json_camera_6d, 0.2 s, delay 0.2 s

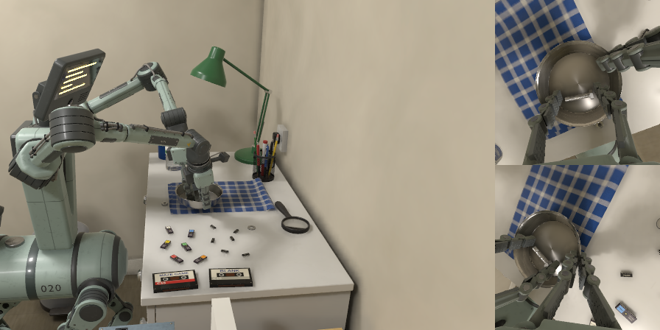R -126 112 1365, 4 70 71, 38 65 -66, 4. L -170 81 1428, 19 91 38, -8 40 -91, 65. Camera 641, 5 -93 -36
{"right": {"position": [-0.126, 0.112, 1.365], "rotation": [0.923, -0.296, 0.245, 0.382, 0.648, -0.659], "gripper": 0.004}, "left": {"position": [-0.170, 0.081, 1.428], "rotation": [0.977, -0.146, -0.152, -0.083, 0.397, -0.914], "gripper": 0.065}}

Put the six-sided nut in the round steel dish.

{"right": {"position": [-0.127, 0.111, 1.364], "rotation": [0.924, -0.295, 0.243, 0.381, 0.654, -0.654], "gripper": 0.000}, "left": {"position": [-0.190, 0.041, 1.419], "rotation": [0.987, -0.130, -0.096, -0.038, 0.393, -0.919], "gripper": 0.028}}
